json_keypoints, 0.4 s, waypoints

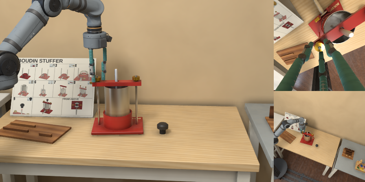R 552 -358 243, 0 0 -100, 20 -98 0, 41. Base. Camera -1085 -698 723, 95 9 -31, 9 -100 -1
{"arm": {"points": [551.8, -357.6, 363.5, 545.5, -327.6, 243.4, 557.7, -387.8, 243.5]}, "base": [0.0, 0.0, 0.000]}

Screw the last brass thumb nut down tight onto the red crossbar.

{"arm": {"points": [551.7, -358.2, 363.4, 524.6, -343.9, 243.4, 578.7, -373.1, 243.5]}, "base": [0.0, -0.4, 0.000]}
